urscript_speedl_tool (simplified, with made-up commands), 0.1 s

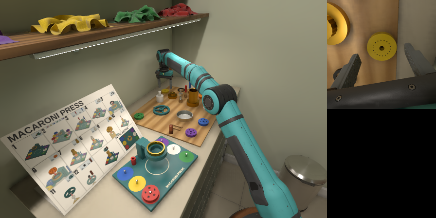R -8 505 1134, 1 100 0, -94 1 35, 76. Camera 559, -2 52 85, 100 4 0

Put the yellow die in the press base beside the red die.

speedl(in_tool([0.002, 0.000, 0.040, 0.00, 0.00, 0.00]), a=5)
rq_move(78)
